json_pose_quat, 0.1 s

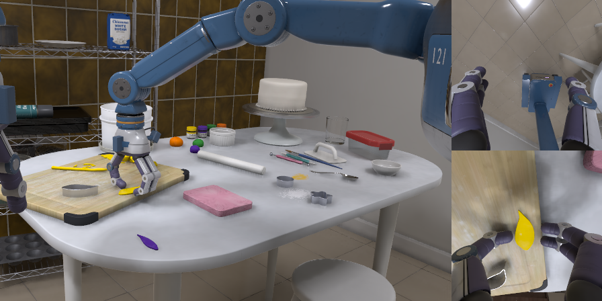R 673 -362 767, -3 1 -100, -86 52 3, 40, tips 0 -29 129, 12 28 130, -12 28 130. L 659 225 942, 0 0 -100, 0 -100 0, 126, tips 0 75 145, 12 -74 147, -12 -74 147. Camera 413 597 1131, 6 -97 -25, -100 -7 6
{"right": {"position": [0.673, -0.362, 0.767], "rotation": [0.010, 0.492, -0.871, -0.013], "gripper": 0.040, "thumb": [0.000, -0.029, 0.129], "index": [0.012, 0.028, 0.130], "middle": [-0.012, 0.028, 0.130]}, "left": {"position": [0.659, 0.225, 0.942], "rotation": [0.000, 1.000, -0.001, -0.001], "gripper": 0.126, "thumb": [0.000, 0.075, 0.145], "index": [0.012, -0.074, 0.147], "middle": [-0.012, -0.074, 0.147]}}

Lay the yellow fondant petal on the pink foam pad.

{"right": {"position": [0.674, -0.362, 0.764], "rotation": [0.008, 0.492, -0.871, -0.012], "gripper": 0.041, "thumb": [0.000, -0.029, 0.130], "index": [0.012, 0.029, 0.131], "middle": [-0.012, 0.029, 0.131]}, "left": {"position": [0.659, 0.225, 0.941], "rotation": [0.001, 1.000, -0.001, 0.000]}}
